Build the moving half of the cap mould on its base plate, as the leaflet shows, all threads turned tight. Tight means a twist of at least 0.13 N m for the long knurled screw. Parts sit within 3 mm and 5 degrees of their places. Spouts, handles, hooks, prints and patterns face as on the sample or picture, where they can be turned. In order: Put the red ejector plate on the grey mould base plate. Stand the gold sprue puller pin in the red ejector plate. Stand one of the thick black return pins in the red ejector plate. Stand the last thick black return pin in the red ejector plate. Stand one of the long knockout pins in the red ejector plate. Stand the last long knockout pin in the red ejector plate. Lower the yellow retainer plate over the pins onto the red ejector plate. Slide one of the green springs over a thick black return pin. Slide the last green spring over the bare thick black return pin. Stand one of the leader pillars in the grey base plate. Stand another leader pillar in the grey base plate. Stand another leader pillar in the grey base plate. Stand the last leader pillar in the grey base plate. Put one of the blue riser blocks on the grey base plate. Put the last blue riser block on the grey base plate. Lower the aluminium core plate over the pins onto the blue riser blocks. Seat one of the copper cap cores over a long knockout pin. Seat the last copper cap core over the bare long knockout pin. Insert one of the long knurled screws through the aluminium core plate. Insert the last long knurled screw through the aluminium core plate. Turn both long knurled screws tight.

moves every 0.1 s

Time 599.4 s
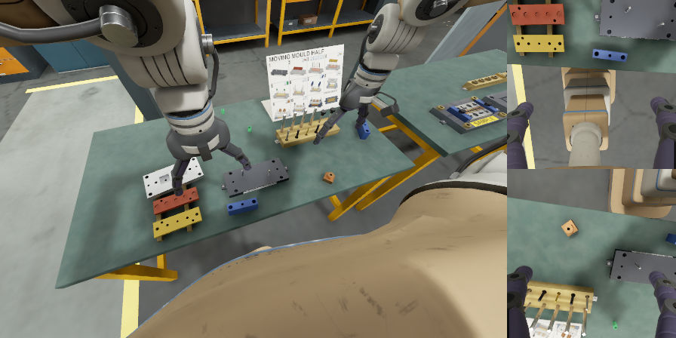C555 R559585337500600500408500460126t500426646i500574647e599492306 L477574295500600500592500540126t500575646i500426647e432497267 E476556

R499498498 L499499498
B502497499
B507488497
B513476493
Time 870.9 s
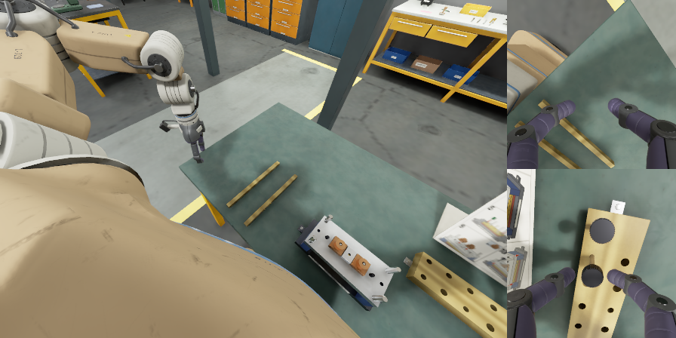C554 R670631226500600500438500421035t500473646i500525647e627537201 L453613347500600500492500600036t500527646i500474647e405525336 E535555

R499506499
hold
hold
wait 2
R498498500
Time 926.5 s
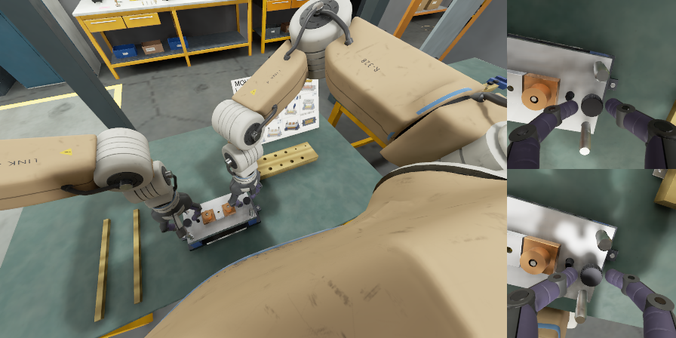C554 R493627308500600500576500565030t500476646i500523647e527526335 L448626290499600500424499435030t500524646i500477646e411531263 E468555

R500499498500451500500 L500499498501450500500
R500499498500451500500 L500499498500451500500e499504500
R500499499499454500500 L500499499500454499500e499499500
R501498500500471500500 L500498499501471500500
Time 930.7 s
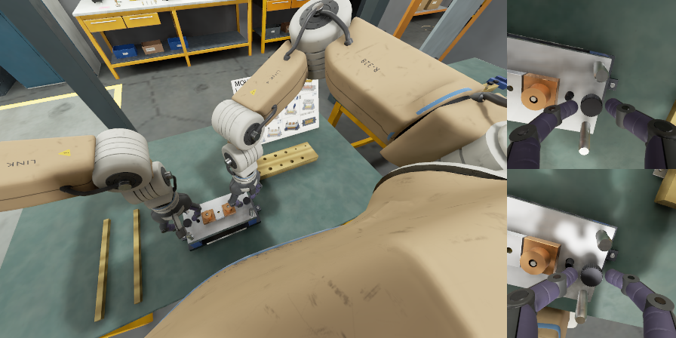C554 R493627308500600500576500565030t500477646i500523646e527527335 L448627290499600500424500435030t500523646i500477647e410531263 E468555

R500499498500450501500 L500499499500450500500e499506499
R500499498500452501500 L500499499500452500500e500501501
R500498499500454500500 L500498499501454500500
R501499499500472500500 L500499499501471500500
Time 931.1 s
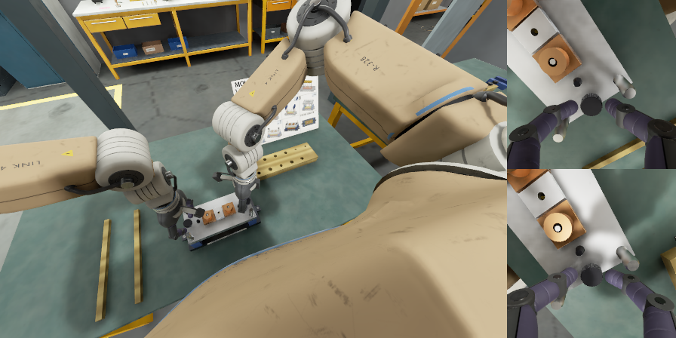C554 R493628308500600500513500599030t500477646i500523646e526525334 L448627290499600500487500401030t500523646i500477647e409534263 E468555

R500499499500491500500 L500499498
hold
R500498499500500500500
hold
Rt500505500i500495500 Lt500494500i500505500
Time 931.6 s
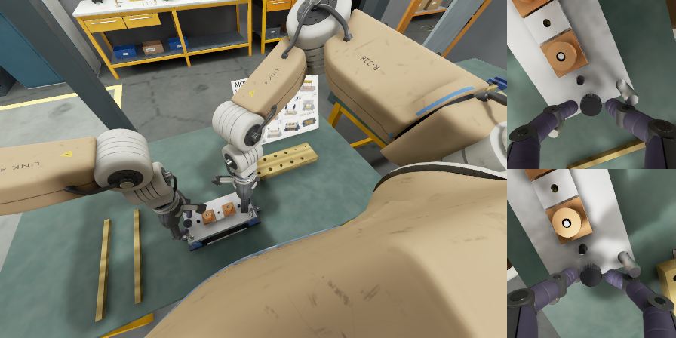C554 R493627308500600500505500600030t500477646i500523646e526524334 L448627290499600500495500400030t500523646i500477647e409535263 E468555

R501499498500502500500 L500499499500501500500
R501499499500503500500t500505500 L500499499500503500500i500505500
R500499499500504500500t500503499i500496499 L500499499500504500500t500497499i500504499
R500499499500507500500t500511496i500484494 L500499498500508500500t500491496i500513495
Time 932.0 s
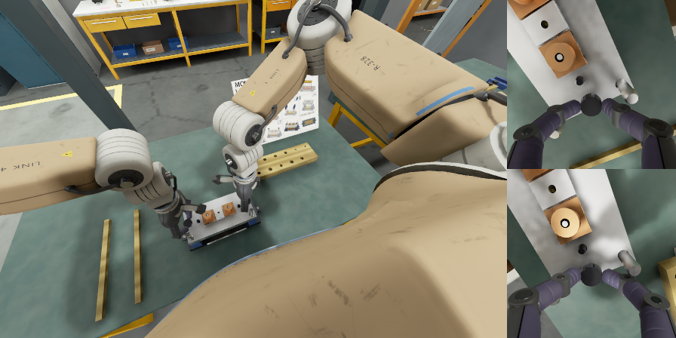C554 R493628308500600499509501600022t500481646i500519647e526525334 L448627290499600500492500400022t500519647i500481647e409534263 E468555

R500499499500523500500t500519491i500473487 L500499498500523500500t500486494i500520492
R500498499500540500500t500520491i500471486 L500499499500540500500i500520491e502490502
R500498499501548500500i500473487 L501498499500548500500t500486494i500521491
R500498498501549499500t500519492e500503501 L501498499500549500500i500521491
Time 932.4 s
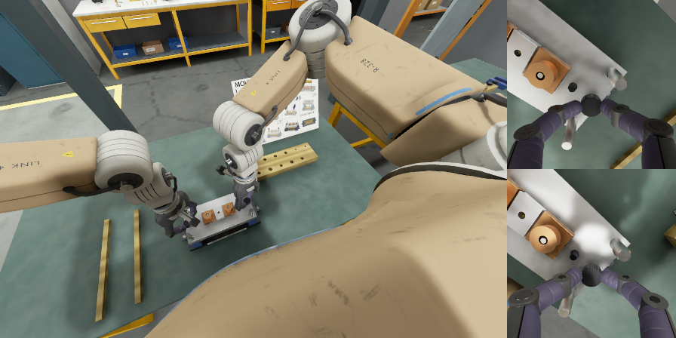C554 R493628308500600500557500582018t500482645i500517646e527527335 L448627290499600500443500417019t500517646i500482646e410531263 E468555

R500498498500549500500i500474488 L500498499500549500500t500485494i500522491
R500498498500550500500t500518492i500474488 L500498499500550500500
R500498498500549500500t500517493i500475489 L501498499500549500500e506487501
R500498498500548500500t500516493 L501498499500548500500i500521491
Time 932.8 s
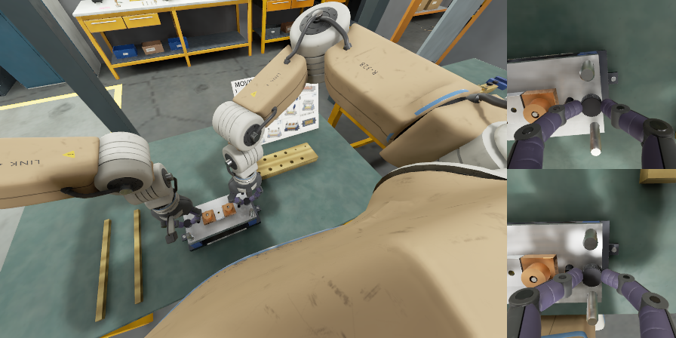C554 R493628308500600500598500522018t500483645i500517646e528529335 L448627290499600500402499478019t500518646i500483646e413526263 E468555

R500498498500549500500i500476489 L501498499500549500500t500485494i500520491
R500498498500550500500t500515494e502504501 L501498499500549500500
R500498498500549500500i500477490 L501498498500549500500
R499498498500545500500 L501498498500546500500e502497500
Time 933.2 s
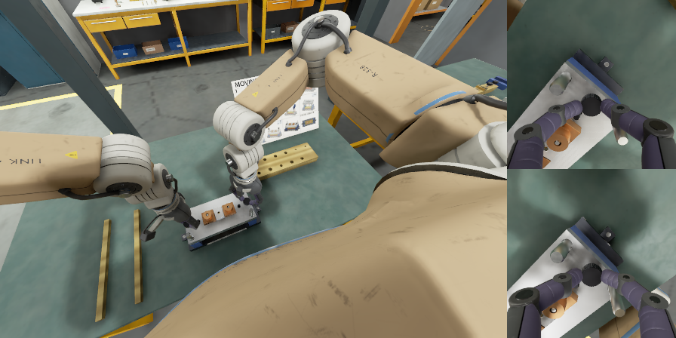C554 R493628308500600499587500450018t500483645i500517646e530532336 L448627290499600500413499550019t500518646i500483646e416522264 E468555

R499498498500529500500 L501498498500529500500
Lt500486494i500519492
Rt500514494i500478490
hold
Rt500511496i500484494 Lt500489496i500515494
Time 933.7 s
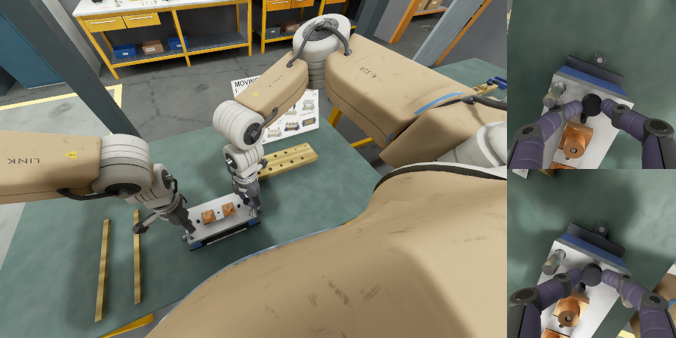C555 R493627308500600499571500430018t500483645i500517646e530533336 L448627290499600501429499570019t500518646i500483646e416521264 E468555

R499498498500498500500t500504499i500494498 L501498499500498500500t500496499i500505499
R499498498500497500500t500499500i500501500 L501498499500497500500t500501500i500499500
R499498498500496500500t500497500i500503500 L501498498500496500500t500503500i500497500
R499498498500492500500t500496500i500503500 L500498498500492499500t500503500i500496500
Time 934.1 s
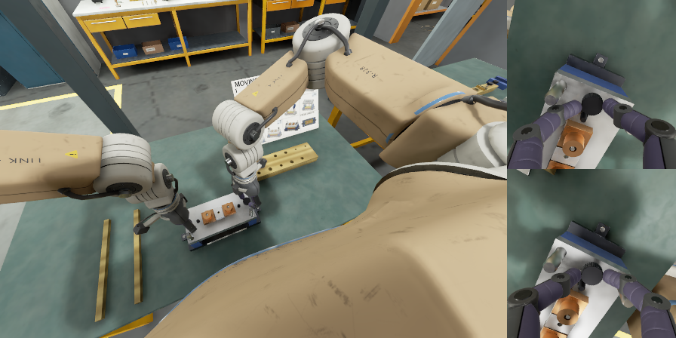C554 R493627308500600499574499433023t500480646i500520646e530532336 L448627290499600500426499567024t500521646i500481646e416521264 E468555

R500499499501476500500 L500499498500476499500
R501499499501459500500 L499499499500459500500i500498500
R500498499500452500500t500499500i500501500e498493499 L500499499500452500500t500501500i500499500
R500498499500450500500t500499500i500501500 L500499499501450500500i500499500
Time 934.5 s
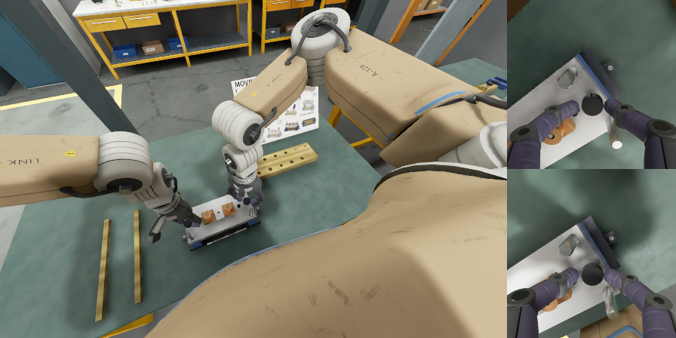C554 R493627308500600500599500487027t500478646i500522646e529531336 L448627290499600500401499513028t500522646i500478646e413526264 E468555

R500499498500451500500t500499500i500501500 L500499498501451500500t500501500
R500499498500451500500i500501500 L500499498500451500500t500501500i500499500e495511499
R500499499500451500500t500499500e498492499 L500499499500451500500
R500498499500451500500 L500499499500451500500
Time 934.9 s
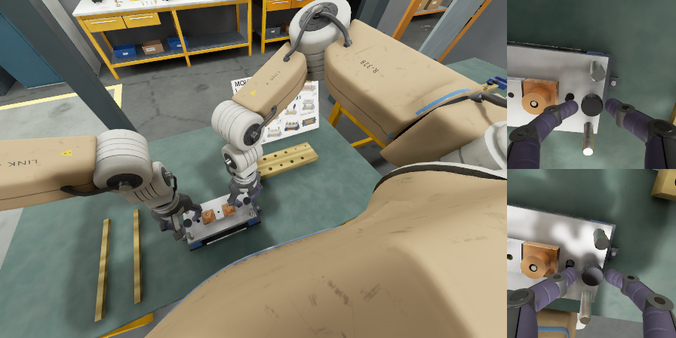C554 R493627308500600500581500558029t500477646i500523647e528528335 L448627290499600500419500442030t500523646i500477646e411530263 E468555

R500498499500451500500 L500499498500451500500
R501499498500451500500 L500499498500452500500e498507499
R501499499500450500500 L500498499500450500500e500501500
R500499499500455500500 L500498499501454500500
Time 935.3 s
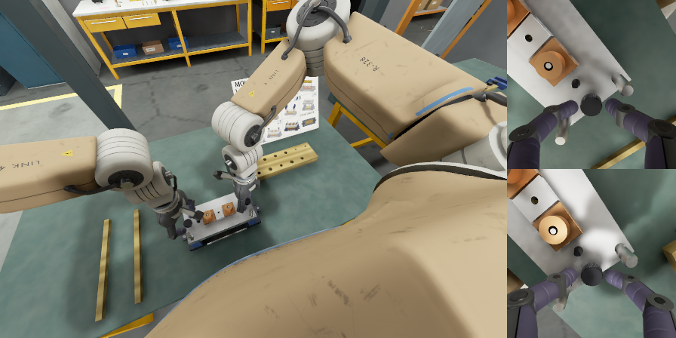C554 R493628308501600500521500598030t500476646i500523647e526525334 L448627290499600500479500402030t500523646i500477646e410533263 E468555

R500498499500472500500 L500499499501472500500
L500499498500490500500
hold
R500499499500500500500
L500499499
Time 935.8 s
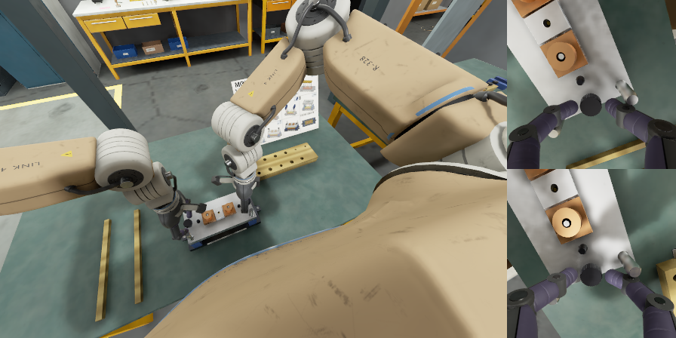C554 R493628308500600500505500600030t500476646i500523647e526524334 L448627290499600500496500400030t500523646i500477646e409535263 E468555

hold
Rt500504500i500495500 Lt500495500i500504500
R501499498500501500500 L500499498500501500500
R501499499500503500500t500504500 L500499498500503500500t500495500i500504500
R500499499500504500500t500500501i500499500 L500499499500504500500t500499500i500501500
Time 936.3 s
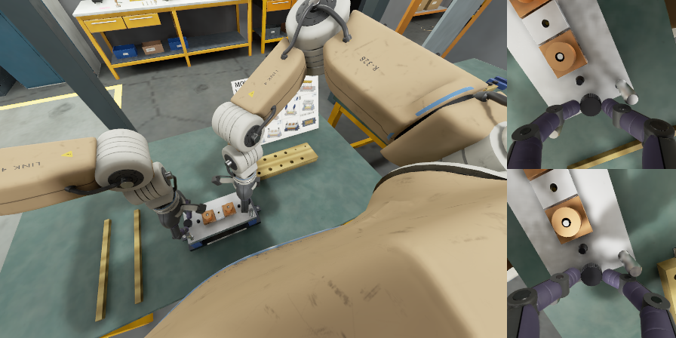C554 R493628308501600500507500600023t500480646i500519647e526525334 L448627290499600500494500400023t500519646i500480647e409535263 E468555

R500498499500508500500t500507498i500489496 L500498499500508500500t500491496i500513495
R500498498500523500500t500516494i500477490 L501498499500524500500t500483492i500525489e503492502
R500499498500540500500t500522490i500468484 L501499499500540500500t500479490i500529486
R500498499500548500500t500518491i500471485e502504501 L500498498500547500500t500481491i500527487
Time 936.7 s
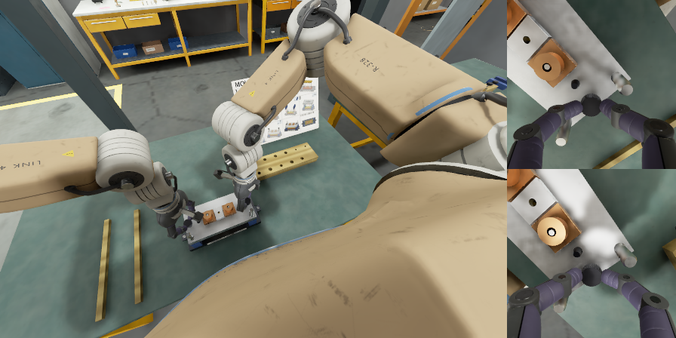C554 R493628308500600499540500592018t500483645i500517646e527526334 L448627290499600500460499408018t500517645i500483645e410532263 E468555

R500498499500549500500t500518492i500472486 L500498498500549500500t500480491
R500498498501549500500t500517493i500474488 L501499499500550500500t500481492e507488502
R500498498501550500500t500516494i500475489 L501499499500550500500i500526488
R500498498500550500500 L501498499500549500500
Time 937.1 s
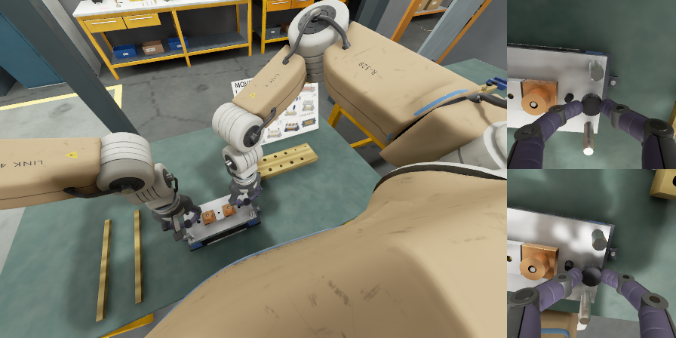C554 R493629308500600500592500540018t500483645i500517646e528529335 L448628290499600500408499460017t500517645i500483645e413528264 E468555

R500498498500549500500t500515494i500475489 L501499498500549500500
R500498498500549500500t500514494i500476490 L501499498500549500500t500481492i500524489
R499498498500550500500i500478491 L500498499500550500500t500482492e507488500
R499498498500548500500t500513495i500479491e501504500 L501499499500549500500t500483493i500523490e504494500
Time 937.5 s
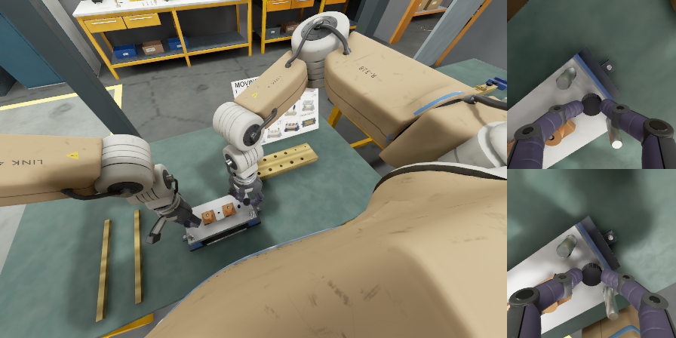C554 R493628308500600499594500467018t500483645i500517646e530532336 L448627290499600500406499533017t500517645i500483645e415522264 E468555

R499498498501546500500t500512495 L501498498500546500500
R499498498501528500500 L500499498500528500500i500522490
R499498498500509500500i500480492 L501499499
Lt500484493i500521491
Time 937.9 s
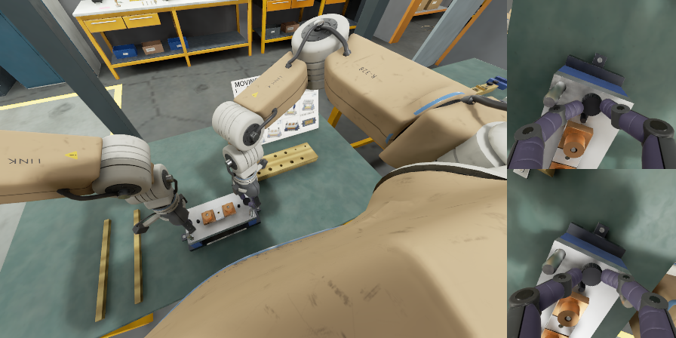C554 R493628308500600500571500430018t500482645i500517646e529533336 L448627290499600501429499570018t500518645i500484645e416521264 E468555

R499498498500500500500
hold
Rt500509497i500484494 Lt500488495i500516494
R499498498500498501500t500503499i500494498 Lt500496498i500505498
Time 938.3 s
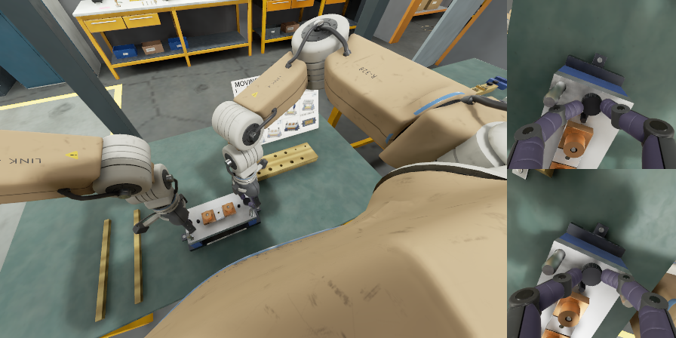C554 R493628308500600499571499429019t500482646i500517646e530533336 L448627290499600501429499570018t500518645i500483646e416521264 E468555

R499498498500496501500t500499500i500501500 L501499498500497500500t500501500i500499500
R499498499500495500500t500497500i500503500 L500499499500495500500t500503500i500497500
R499498499500492500500t500496500i500504500 L500499499500491499500t500503500i500496500
R500499498500476500500 L500499499500476499500
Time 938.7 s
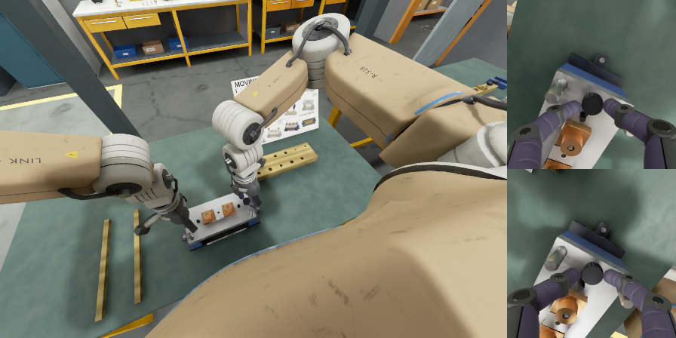C554 R493627308500600499579500438026t500479646i500521647e530532336 L448627290499600500421499561025t500522646i500480646e416522264 E468555

R500499498501459500500 L500499498500460500500
R500499499501452500500i500501500 L500499498500452500500
R500498499500451500500t500499500i500501500e498492499 L499498499501451500500t500501500i500499500
R500498499500450500500 L499499499500450500500i500498500
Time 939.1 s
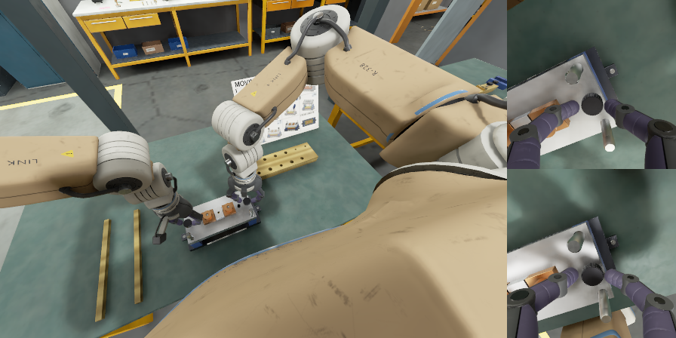C554 R493627308500600500600500506029t500477646i500523647e529530335 L448627290499600500400499494028t500523646i500479646e412526263 E468555

R500499498500452500500 L500499498500452500500i500498501e496510499
R501499499500451500500 L500499498500451500500
R501498499500451500500e497492498 L500499498500451500500
R500498499500451500500 L500498499500451500500t500501500
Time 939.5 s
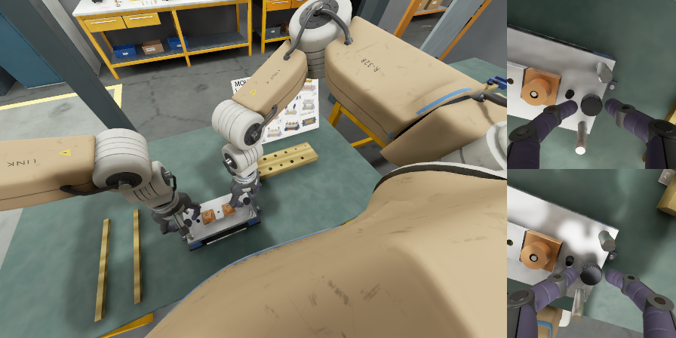C554 R493627308500600500570500572030t500477646i500523647e527527335 L448627290500600500430500428030t500523646i500477647e410531263 E468555

R499499498500450500500 L500499499500450500500
R500499498500451500500 L500500499501451500500e498505500
R500498499499454500500 L500499499501454500500
R501499499500472500500 L500498498500472500500e499500501
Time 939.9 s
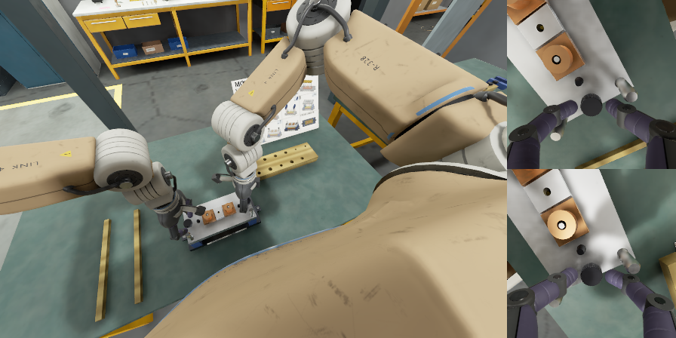C554 R493627308501600500509500600030t500477646i500523647e526524334 L448627290500600500492500400031t500524646i500477647e409534263 E468555

R500499499500490501500 L500498498500490500500
hold
hold
R501499498500502500500t500505500i500495500 L500499499500502500500t500496500i500505500
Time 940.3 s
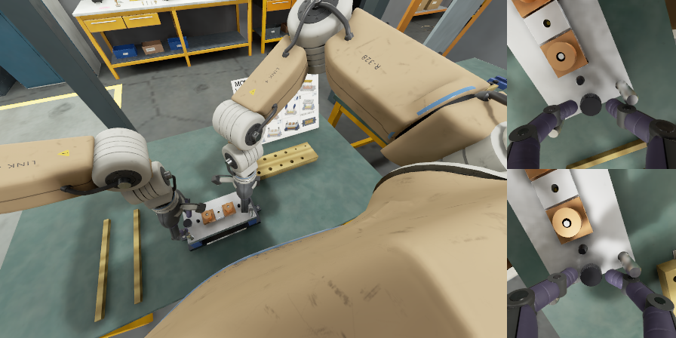C554 R493627308500600500505500600029t500477646i500523647e526524334 L448626290500600500495500400031t500524646i500477647e409533263 E468555

R501499498500503499500 L500499499500503500500
R500498499500504499500i500495500 L500499499500504500500t500496500i500505500
R500498499500508500500t500503499i500496499 L500499499500508500500t500496500i500504500
R500499499500524500500t500511496i500484494 L500499498500523500500t500495499i500510497
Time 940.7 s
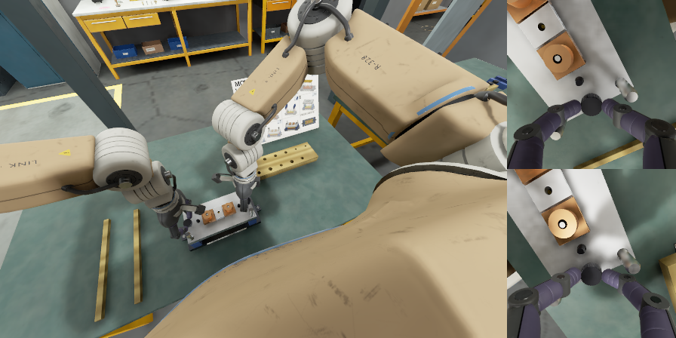C554 R493627308500600499517501599021t500481646i500519647e527524334 L448627290500600500483500401021t500519646i500481647e410533263 E468555

R500499499500540500500t500519492i500473487e500503500 L500499498500540500500t500487495i500522491
R500499499501547500500t500519491i500472486 L501499498500547500500t500481491i500530484
R500498499501550500500t500519492i500473487 L500499498500550500500t500484493i500526488
R500498499500550500500t500517493i500475489 L500499498500550500500i500524489e505488501
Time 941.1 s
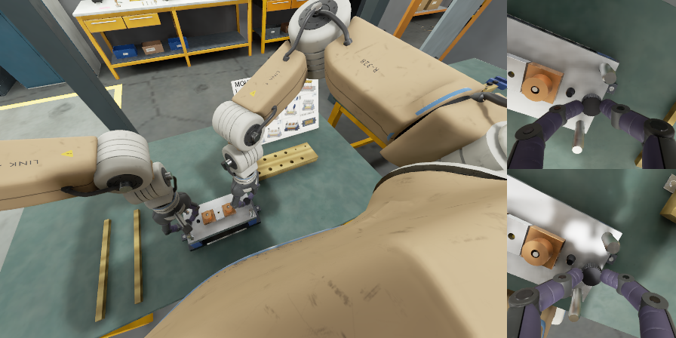C554 R493627308500600499577500563018t500483645i500517646e527527334 L448627290500600500423500436017t500517645i500483646e411529263 E468555

R500498498500549500500 L500498498500550500500
R500498498501549500500 L500498498500549500500t500485494i500523490
R500498498501550500500t500516493i500476489 L500499499500550500500
R500498498500548500500t500515494i500477490 L500499499500549501500e510489502
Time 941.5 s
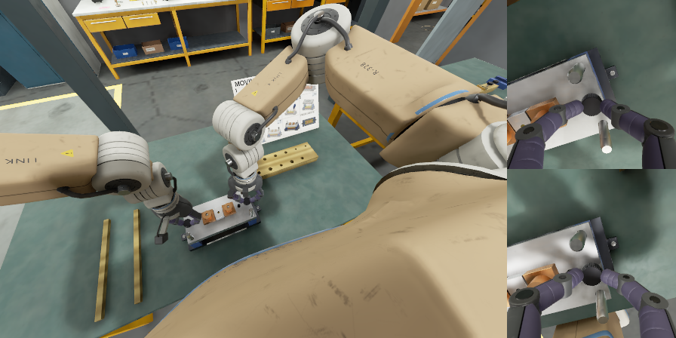C554 R493627308500600500600500495018t500483645i500517646e529530335 L448627290499600500400499506018t500517645i500483646e413524263 E468555

R500498499500550500500 L500499498500550501500
R500498498500550500500 L501499499500549500500e501496500
R499498498500546500500t500514494i500478490 L500499499500546499500t500486495i500522491
R499498498500528499500 L500499499500528500500
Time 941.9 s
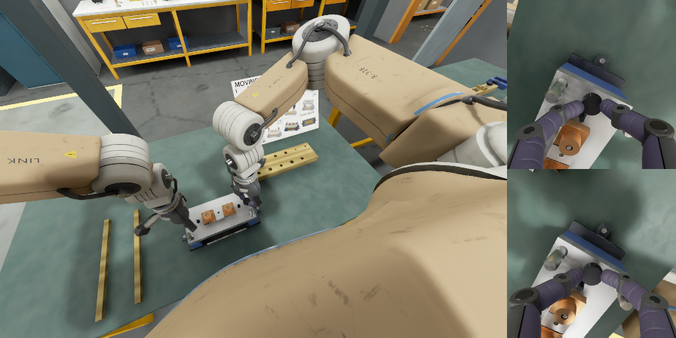C554 R493628308500600500574500433018t500483645i500517646e530533336 L448627290499600500426499567017t500517645i500484646e415521264 E468555

L500499498500511500500t500487495i500520491
Li500520492
Lt500488496i500518493
Rt500511496i500483493 Lt500491497i500513495
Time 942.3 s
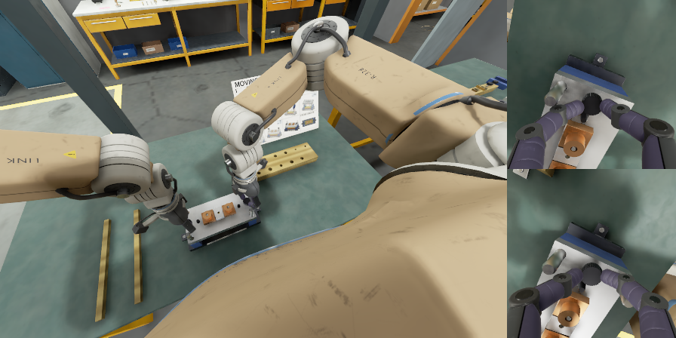C554 R493628308500600500571499430018t500483645i500517646e529533336 L448627290499600500428499570017t500518645i500484646e416521264 E468555

R499498498500499501500t500504499i500494498 L500499499501499500500t500497499i500505499
R499498498500497501500t500499500i500501500 L500500499501498500500t500501500i500499500
R499498498500496500500t500497500i500503500 L500500499500497500500t500503500i500497500
R500498499500492500500t500496500i500503500 L500499498500493500500t500504500i500496500
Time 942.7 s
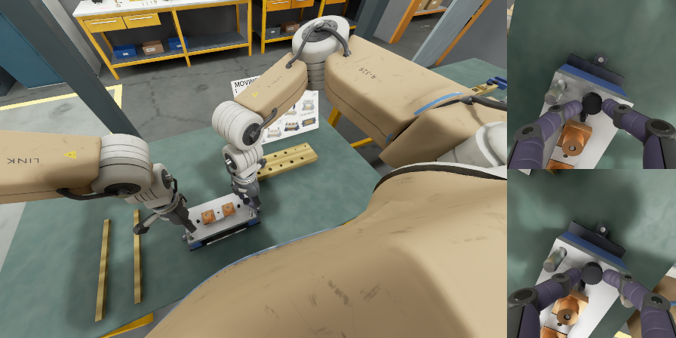C554 R492627308500600500575500433023t500480646i500520646e530533336 L448627290499600501425499567022t500520646i500482646e415521264 E468555

R500499499500476500500e499494500 L500499498500476500500
R500499499500460500500 L500499499500459500500i500498500
R500499498500453500500i500501500 L500499499500453500500i500498500
R501499499500451500500t500499500i500501500 L500499498500452500500t500501500i500498500
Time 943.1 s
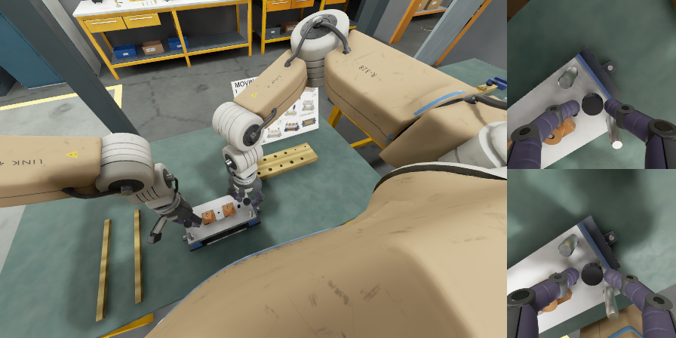C554 R493628308500600499599500487027t500478646i500522646e529531336 L448628290499600500401499513027t500522646i500479647e414525264 E468555

R500498499500451500500 L500499499500451500500i500498500
R500498498500451500500t500499500i500501500 L500499499501451500500e495510499
R500499498500451500500 L500499498501452500500
R500498499500450501500t500499500i500501500e498492498 L499499498500451500500
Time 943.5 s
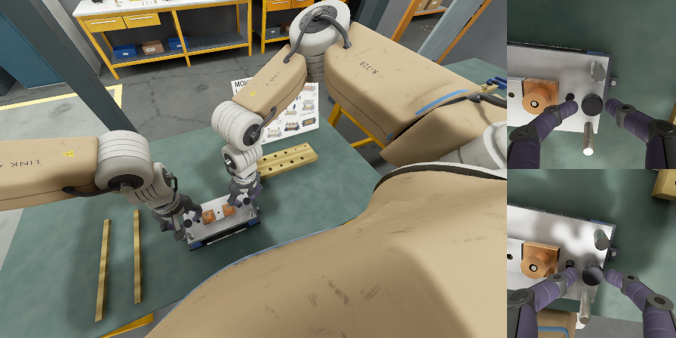C554 R493627308500600499582500558029t500477646i500523647e528528335 L448627290499600500418500442029t500523646i500477647e411530263 E468555

R501498499500451501500 L500499498500451499500
R500499499500451500500 L500499499500450500500
R500499499500452500500 L500499499500451500500e499505501
R500499499500455500500 L500499499501455500500e500498500
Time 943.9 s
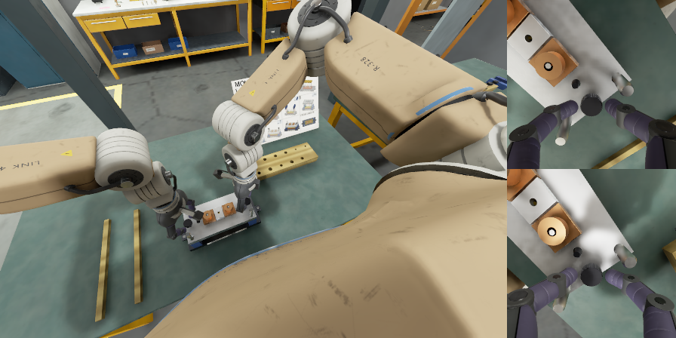C554 R493627308500600499522500598030t500476646i500523647e527525334 L448627290500600500479500402030t500523646i500477647e410534263 E468555

R501500498500470500500 L500500498501471500500
R500501498 L500501498500490500500
hold
L500499499500500500500
hold
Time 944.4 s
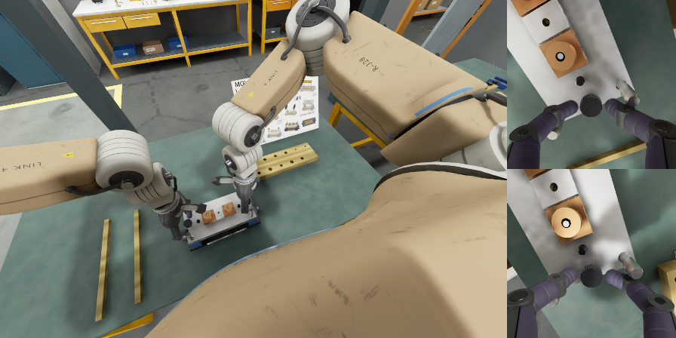C554 R493628308500600499505501600030t500476646i500523647e526525334 L448628290500600500496500400030t500523646i500477647e409534263 E468555

hold
R500499499500501500500t500511500i500488500 L501499498500502500500t500489500i500512500
R500499499500503500500 L501499498500503500500
R500498499500504500500t500511500i500489500 L500499499500504500500t500492500i500508500
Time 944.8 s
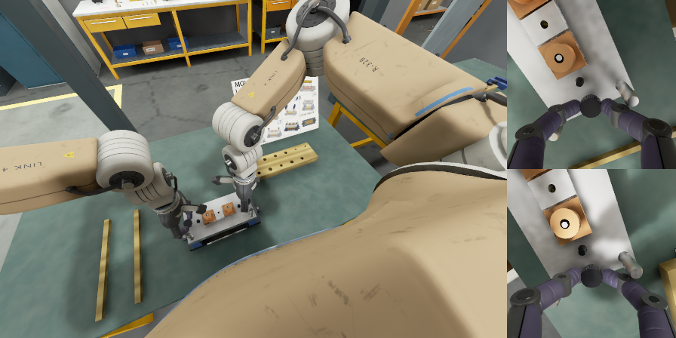C554 R493628308500600499507501600020t500482647i500518648e526525334 L448628290500600500493500400020t500518647i500481648e410534263 E468555

R501498499501507500500t500507496i500488494 L500499499500507500500t500494497i500513494
R501499499501523500500t500520489i500470482 L500499499500522500500t500481489i500531482
R500500499500539500500t500529482i500458471 L500499499500535500500t500470481i500544469e502491502
R500498499500546500500t500530482i500458471 L500499498500526500500i500543470
